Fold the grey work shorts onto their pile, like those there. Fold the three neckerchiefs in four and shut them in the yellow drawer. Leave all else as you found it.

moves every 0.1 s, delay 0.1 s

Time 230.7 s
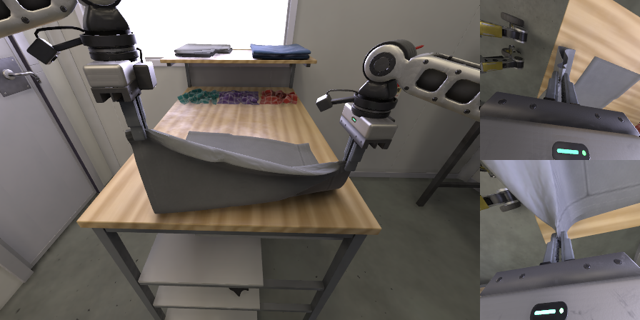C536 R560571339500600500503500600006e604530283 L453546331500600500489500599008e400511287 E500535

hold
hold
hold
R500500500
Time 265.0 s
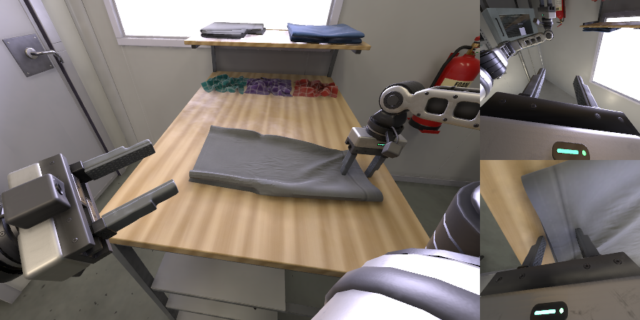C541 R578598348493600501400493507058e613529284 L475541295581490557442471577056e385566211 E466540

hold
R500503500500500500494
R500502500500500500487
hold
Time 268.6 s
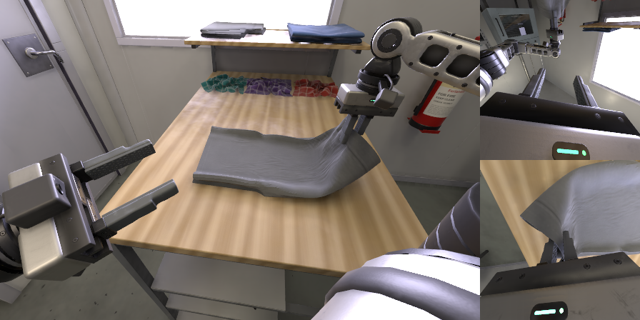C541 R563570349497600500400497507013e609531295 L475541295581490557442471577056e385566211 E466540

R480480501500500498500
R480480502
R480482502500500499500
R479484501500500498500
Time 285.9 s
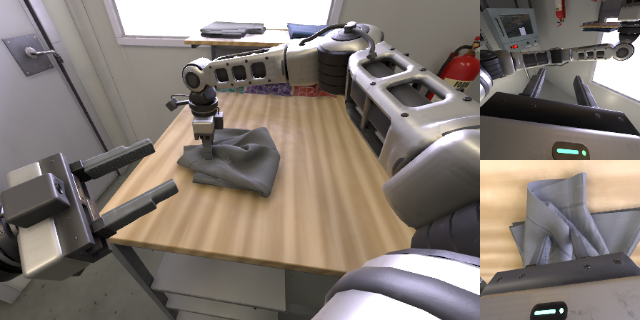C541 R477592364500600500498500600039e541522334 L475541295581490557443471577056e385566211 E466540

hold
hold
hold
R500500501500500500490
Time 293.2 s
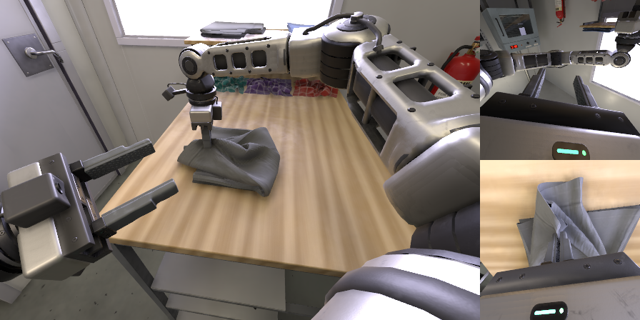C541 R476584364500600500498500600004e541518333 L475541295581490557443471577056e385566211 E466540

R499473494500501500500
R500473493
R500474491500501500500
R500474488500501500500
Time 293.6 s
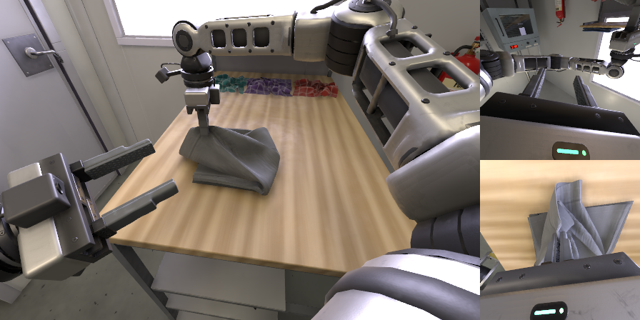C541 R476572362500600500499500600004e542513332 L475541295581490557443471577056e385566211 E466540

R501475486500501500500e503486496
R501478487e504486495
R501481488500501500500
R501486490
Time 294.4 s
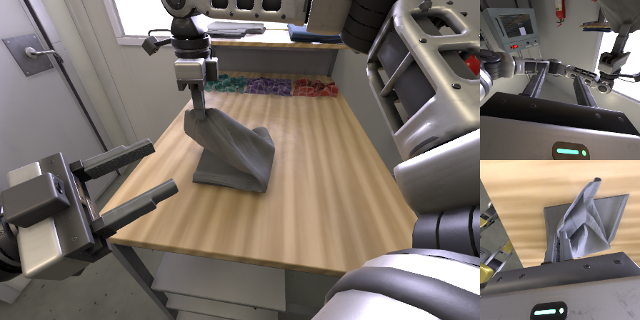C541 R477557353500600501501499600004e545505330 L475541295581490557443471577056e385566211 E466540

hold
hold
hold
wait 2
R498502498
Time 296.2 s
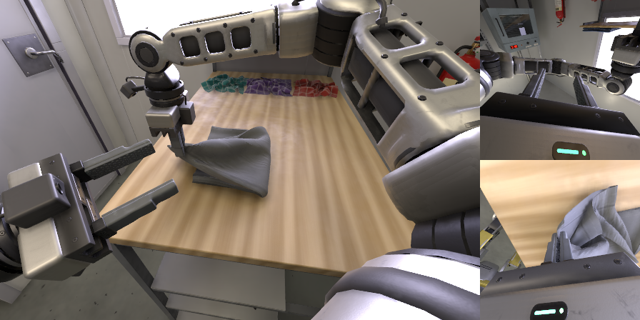C541 R464575342501600503508497600004e535510331 L475541295581490557443471577056e385566211 E466540

R490522491503502500500
R491521492504502500500
R492522492504502500500
R493520494504501500500
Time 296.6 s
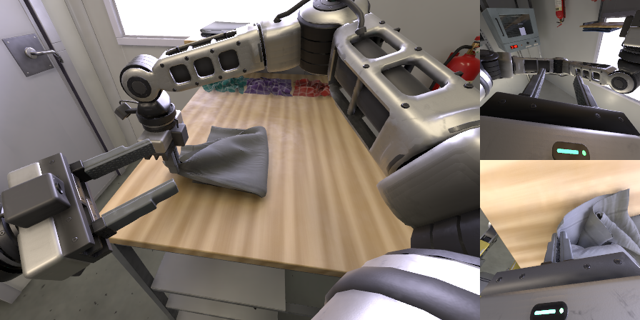C541 R460585338501600508511492599004e530513331 L475541295581490557443471577056e385566211 E466540

R494518495504500500500
R496513496503500500500
R498509497503500500500
R499505499
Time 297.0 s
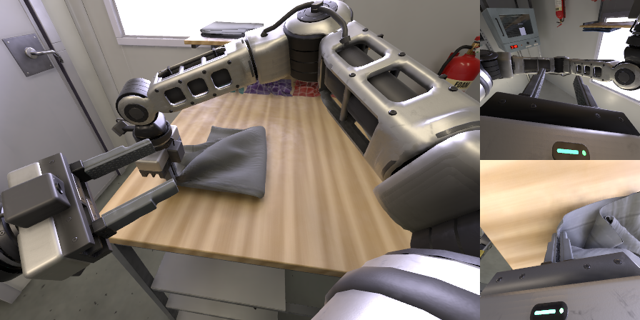C541 R458592336502599513512487598004e526515331 L475541295581490557443471577056e385566211 E466540

Re496497498
hold
hold
hold
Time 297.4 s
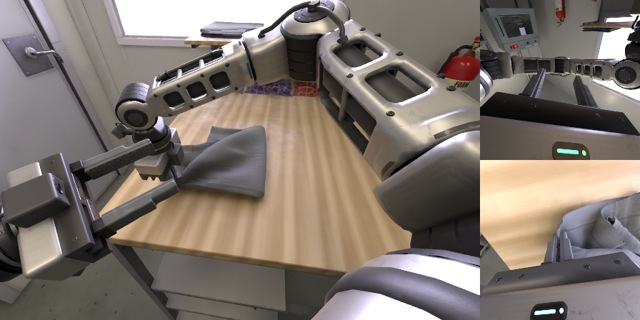C541 R457593336502599514512486598004e525515330 L475541295581490557443471577056e385566211 E466540

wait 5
R499497501499500499523
R498492502499499500532
R497481502497498500500
R497472503495497500505
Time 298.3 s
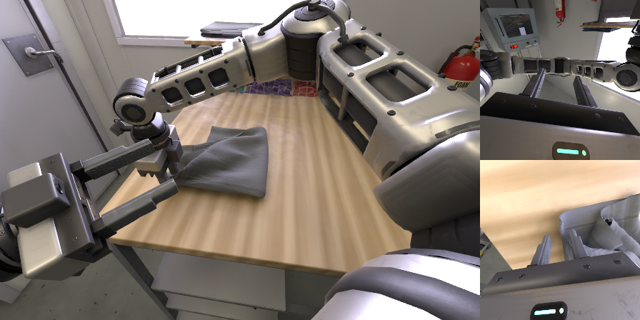C541 R457590336502599513511487599036e525515330 L475541295581490557443471577056e385566211 E466540

R497471506495495500500
R499475508496494500500e504491498
R502480514496493500500
R505483520497493500503
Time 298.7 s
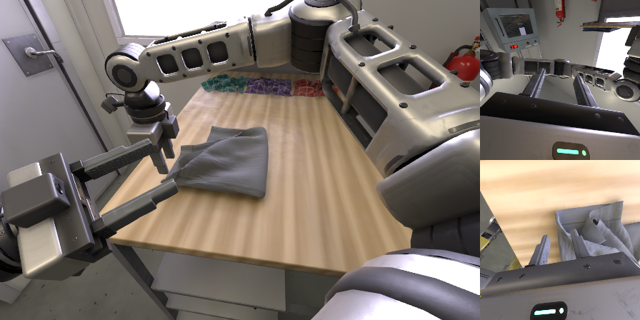C541 R456579339501600506503494600041e526512330 L475541295581490557443471577056e385566211 E466540

R506486526497492501500
R507488530497492501500
R508493527498494500500
R506496521499496500500
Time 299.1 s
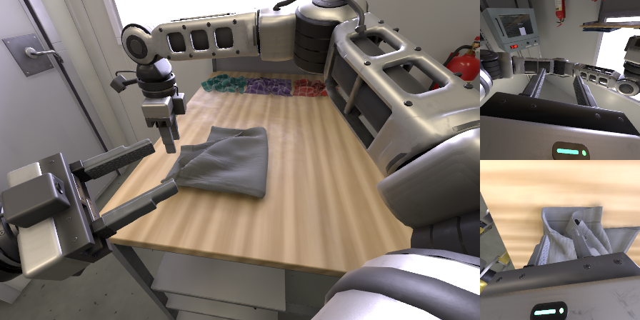C541 R459573350500600501492499600044e528512331 L475541295581490557443471577056e385566211 E466540

R503498511499498500500
R501500504
hold
hold
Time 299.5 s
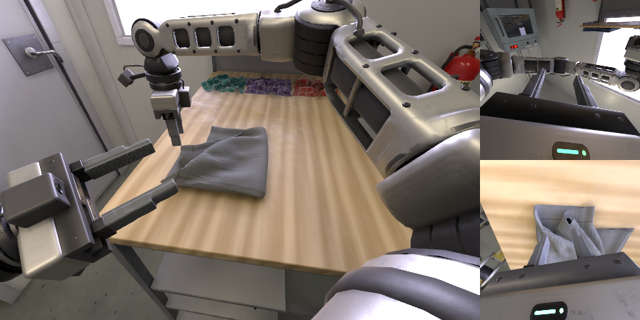C541 R460572355500600500490500599044e529513331 L475541295581490557443471577056e385566211 E466540

R502500502501503500500
R505500505500507500500
R508502508500511500500
R509505510500514500500
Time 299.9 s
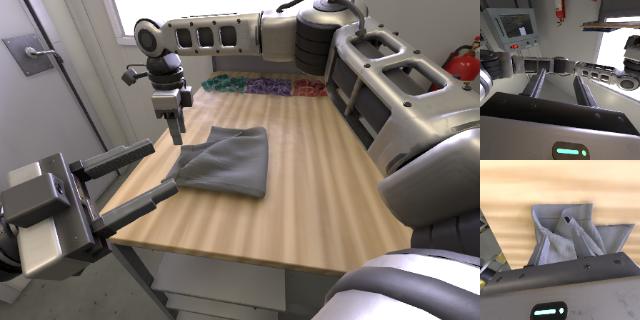C541 R462572356500600500496500600044e529513331 L475541295581490557443471577056e385566211 E466540

R510507510500515500500e505499501
R509508510500515500500
R509509509500515500500
R509512509500516500500
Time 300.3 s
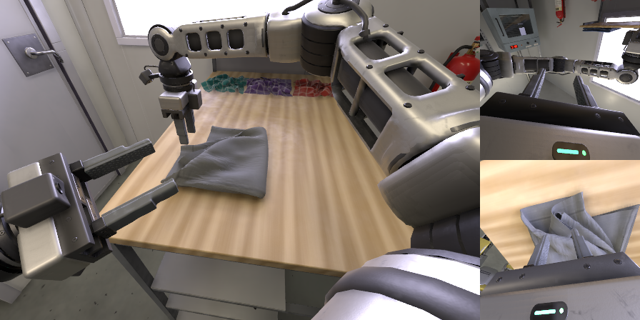C541 R466575360500600500518500598044e532514332 L475541295581490557443471577056e385566211 E466540

R509513509500516500500
R508514508500515500500
R507517508500514500500
R507521508500512500500
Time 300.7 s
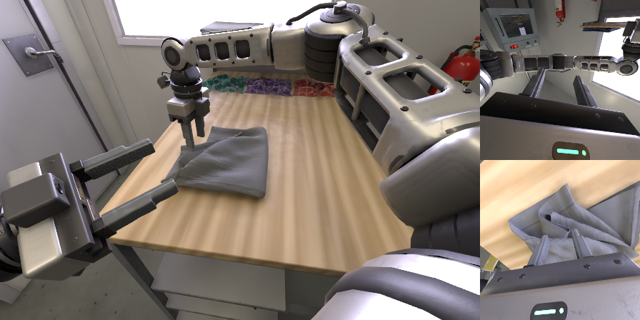C541 R469581364500600500540500592044e534516332 L475541295581490557443471577056e385566211 E466540

R506520506500509500500
R504516504500506500500
R501508502500503500500
R500503501
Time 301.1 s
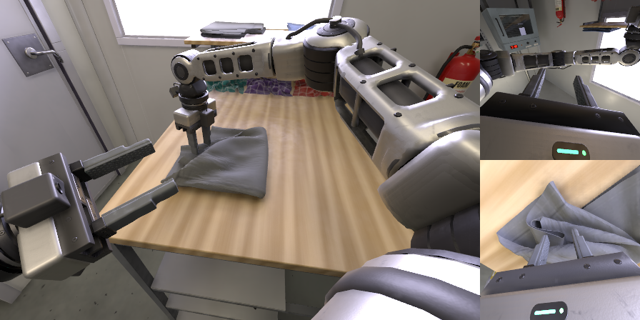C541 R471589366500600500551500586044e535520333 L475541295581490557443471577056e385566211 E466540

hold
hold
R500504499
R500507499e499500500
R501509500e498500500
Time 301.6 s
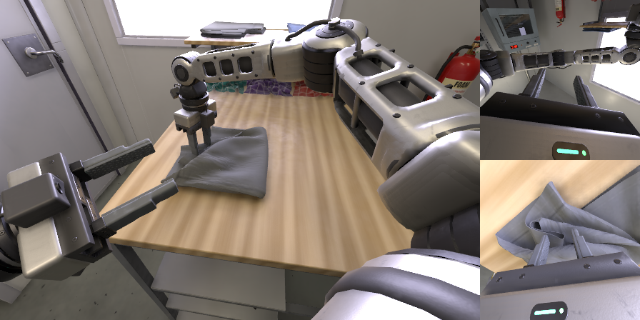C541 R471589366500600500551500586044e534521333 L475541295581490557443471577056e385566211 E466540

R500508501
R500509500
R500509500
hold
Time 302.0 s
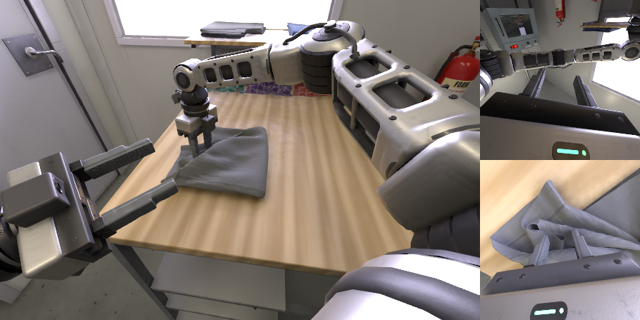C541 R471593366500600500551500586044e534522333 L475541295581490557443471577056e385566211 E466540

R500502500
hold
hold
R500501500500500500493
hold
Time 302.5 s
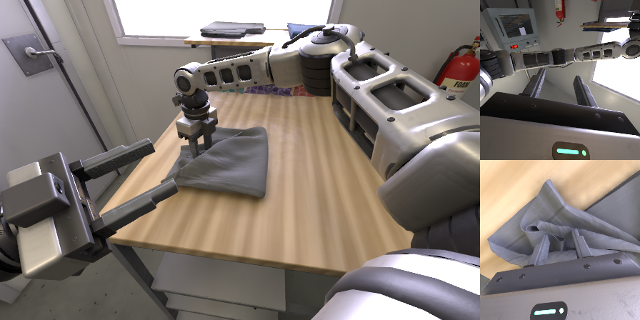C541 R471595366500600500551500586044e534522334 L475541295581490557443471577056e385566211 E466540

hold
R500500500
R500500500500500500492
hold
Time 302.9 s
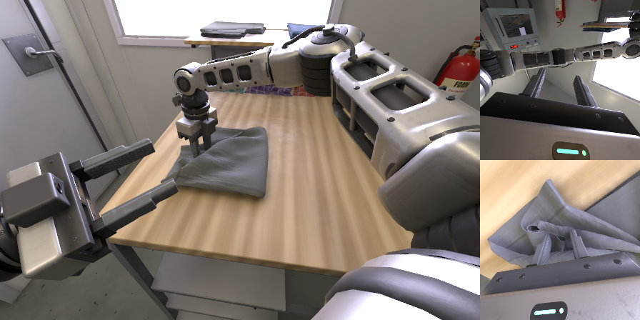C541 R471595366500600500551500586029e534522334 L475541295581490557443471577056e385566211 E466540

hold
hold
R500500500500500500492
hold
hold
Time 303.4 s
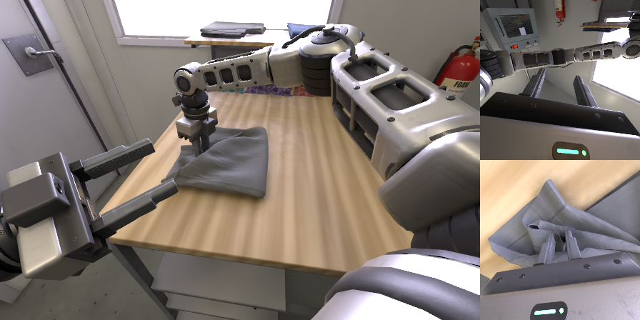C541 R471594366500600500551500586022e534522334 L475541295581490557443471577056e385566211 E466540

hold
R500501501500500500493
hold
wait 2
R500500500500500500494
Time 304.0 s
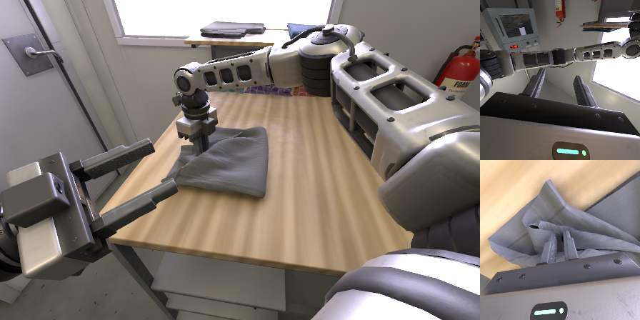C541 R471595366500600500551500586015e534522334 L475541295581490557443471577056e385566211 E466540

hold
hold
hold
R500501500501500500495
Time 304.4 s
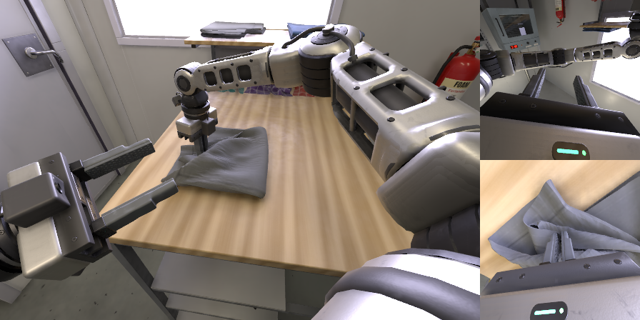C541 R471594366500600500551501586008e534522334 L475541295581490557443471577056e385566211 E466540

hold
hold
hold
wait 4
R499497499
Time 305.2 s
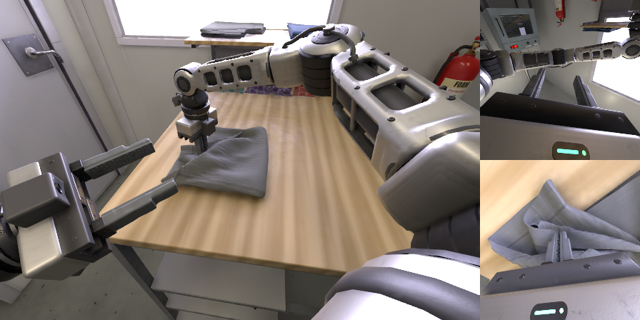C541 R471595366500600500551500586003e534522334 L475541295581490557443471577056e385566211 E466540

R498493498
R496489497
R495486496
R494484495
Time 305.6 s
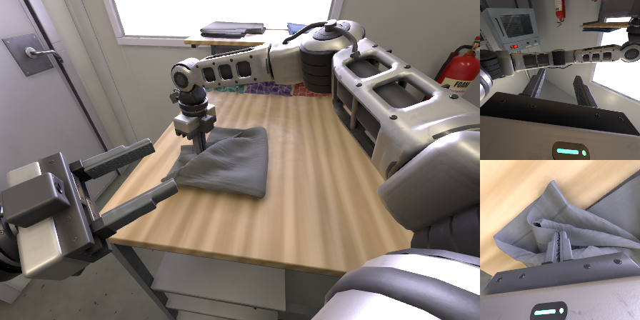C541 R470590365500600501551500586003e534520333 L475541295581490557443471577056e385566211 E466540

R494484495
R496487496
R497491497
R498496499
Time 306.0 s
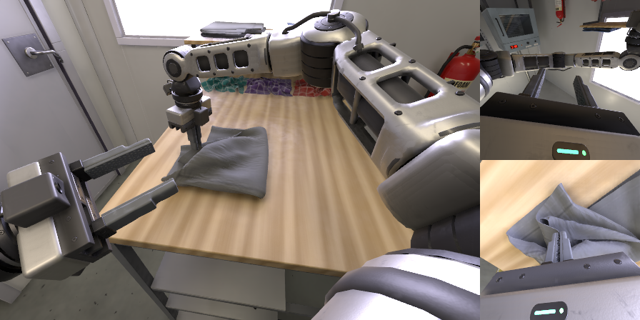C541 R468585363500600501551500586003e533518333 L475541295581490557443471577056e385566211 E466540

R499499500
R500500500
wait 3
R498499498
R495498496500499500500
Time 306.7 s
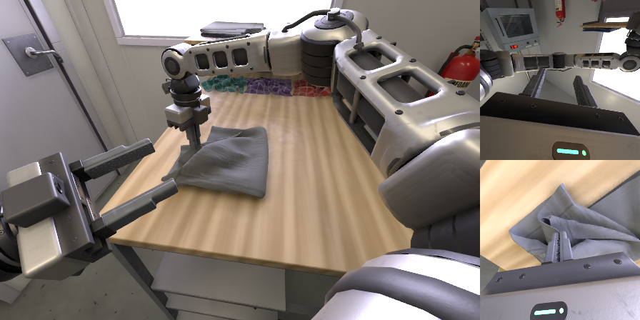C541 R468585363500600500551500586003e533518333 L475541295581490557443471577056e385566211 E466540

R491496493500497500500
R489496490500496500500
R488497488500495500500
R487497487500494500500e490494497
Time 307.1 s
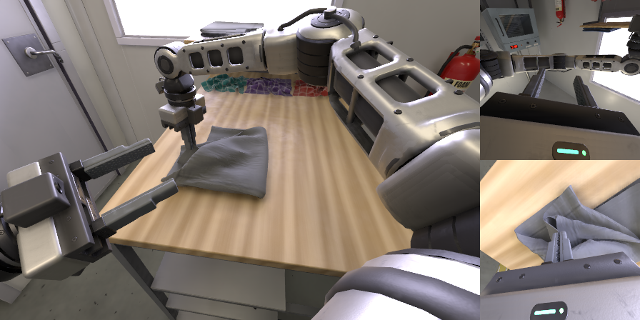C541 R465583360500600500548500588003e531517332 L475541295581490557443471577056e385566211 E466540

R487498487499494500500
R487499487500494500500
R488502486500494500500
R489504486500493500500
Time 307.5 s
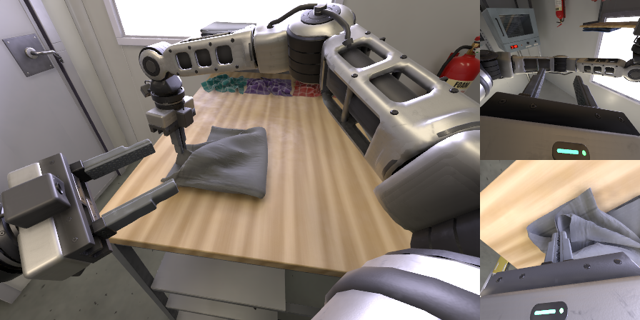C541 R459583355500600500540500592003e527516331 L475541295581490557443471577056e385566211 E466540

R490507486500493500500
R490510486500493500500
R491513486500493500500
R492514487500493500500
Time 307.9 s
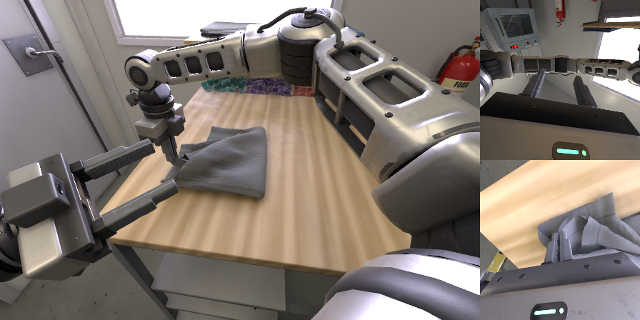C541 R455585349500600500531500595003e523517331 L475541295581490557443471577056e385566211 E466540

R494513490500493500500
R496512492500494500500
R498510495500496500500
R498507497500497501500
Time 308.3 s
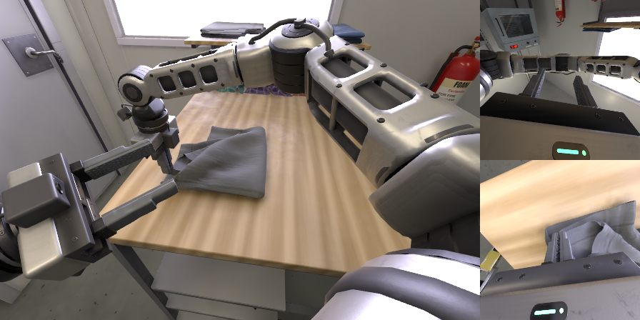C541 R452591344500600500521500598003e521520331 L475541295581490557443471577056e385566211 E466540

R499504498
hold
hold
hold
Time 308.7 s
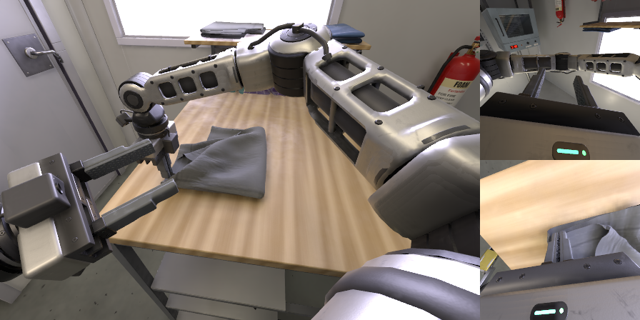C541 R452593343500600500519500598003e521521331 L475541295581490557443471577056e385566211 E466540

hold
R499499499500500499513
R499496499500500499517
R498490499500498500500
R498484501500497501505e500489498
R499479502500496500500
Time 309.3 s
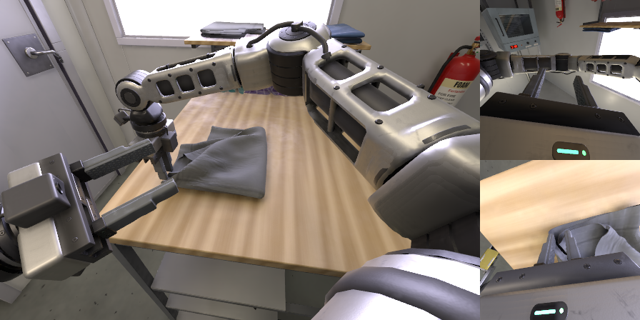C541 R451591343500600500518500598020e521520330 L475541295581490557443471577056e385566211 E466540

R499478504500495500506
R502485508500493500500
R505493513500491500507
R509498519500490500500
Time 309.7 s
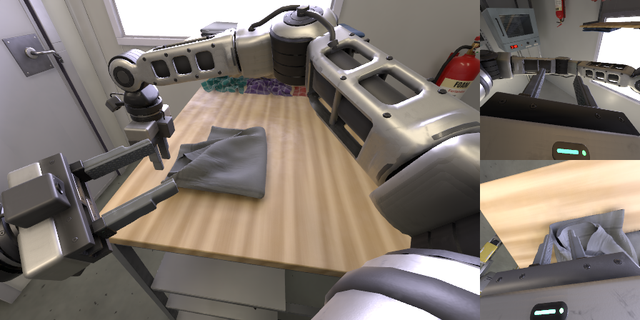C541 R451583345500600500510500599031e521516330 L475541295581490557443471577056e385566211 E466540

R511499523500491500506
R513499525500491500500
R513499525500491500500
R512501521500492500500
